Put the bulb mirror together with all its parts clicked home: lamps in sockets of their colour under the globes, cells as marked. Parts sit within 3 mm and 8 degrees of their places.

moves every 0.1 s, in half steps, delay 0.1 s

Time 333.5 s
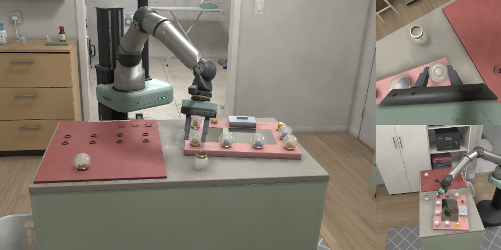C520 R513624557488591459404500528046e466538646

R500522500
R500526500
hold
R500524500
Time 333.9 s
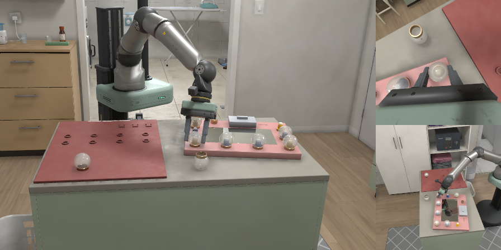C520 R513625557488590458404500529046e467538646

R500512500e493508493
R500498500
R500496500
hold
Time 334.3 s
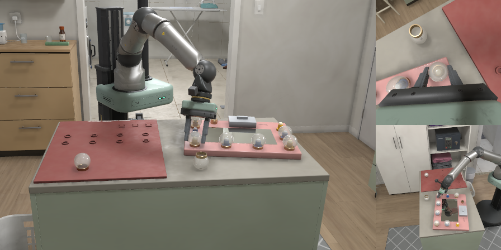C520 R513624557488591460404500528046e465539646

hold
R500486500
R500470500
R502454504
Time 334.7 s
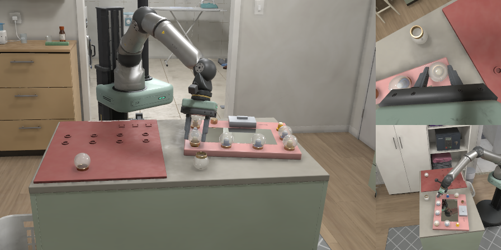C520 R513621558488591459404500528046e465537647

R502446513
R502452540
R501466566
R502482575
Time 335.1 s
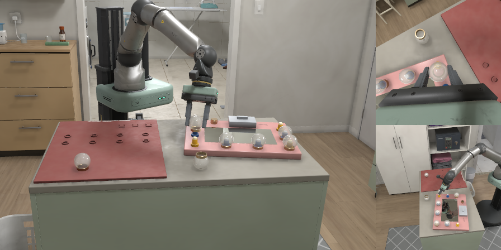C520 R513611566488590459404500528046e463527653

R502500569
R499516551
R500522533
R499522516
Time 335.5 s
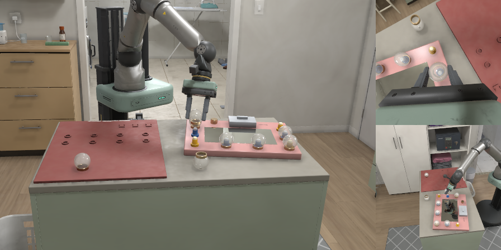C520 R513613578488591459404500528046e462521659

R502516504
hold
R500502500
hold
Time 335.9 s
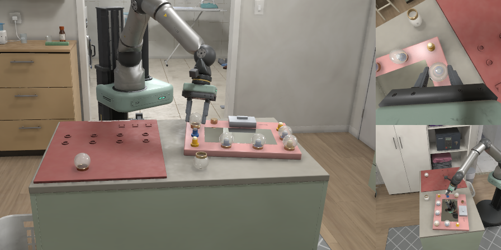C520 R513615578488591460404500528046e463521659

hold
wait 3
R500512500
R500524500
R500532500
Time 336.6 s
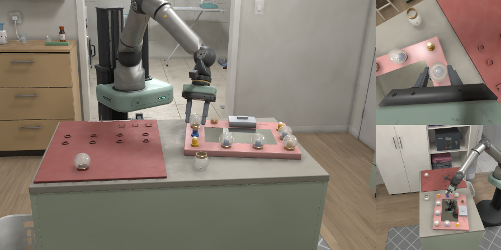C520 R513618578488591460404500528046e463522658

R500530500
R500524500
R500516500
R500508500
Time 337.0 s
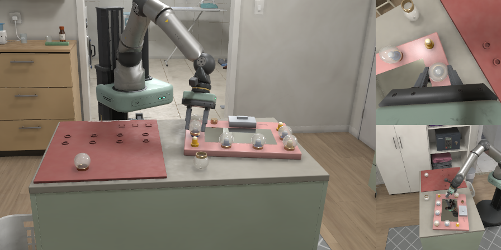C520 R513623578488591460404500528046e465524656

hold
hold
R500508500
R500516500
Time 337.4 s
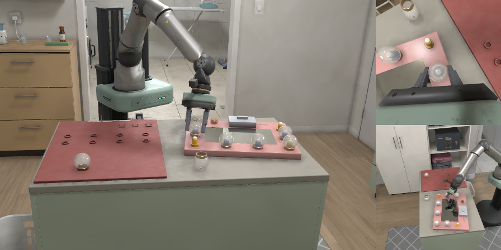C520 R513624578488591460404500528046e465525656

R500520500
R500526500
hold
hold
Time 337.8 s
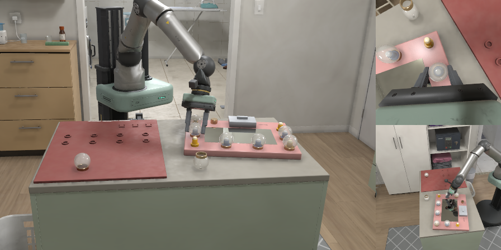C520 R513625578488590458404500528046e465525656

R500512500
R500500500
R500496500
hold
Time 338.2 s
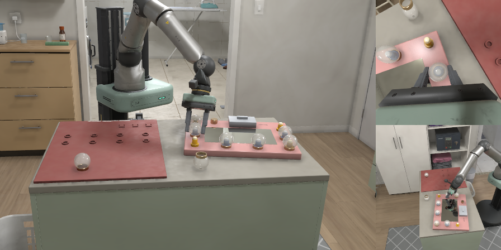C520 R513625578488591460404500528046e465525656

hold
R500498500500500500510
R500498500500500500509
R500498500
R500496500
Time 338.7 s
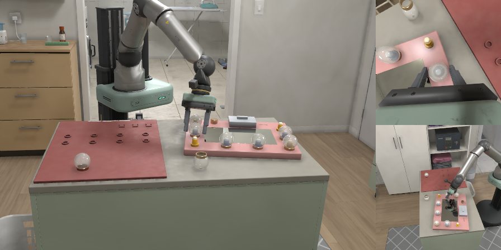C520 R513624578488591460404500529055e465525656

R500484500
R499468499
R495456493e482486505
R487450482
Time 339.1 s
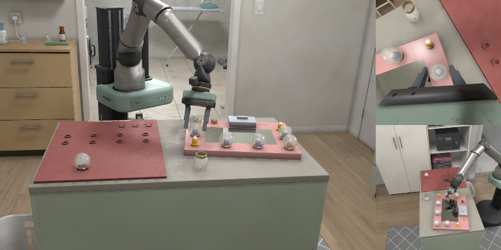C520 R513619578488591460404500528055e463522657

R464458456497502500500
R445468433496502499504
R430478419496502499500
R424484417494504500500
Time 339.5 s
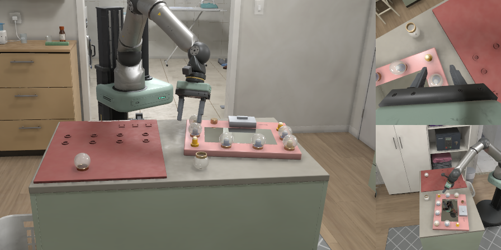C520 R504610567488590458404501529059e457523655

R420490421494504500500
R418494424494502500503
R413494426493502502500
R411498432493504502500
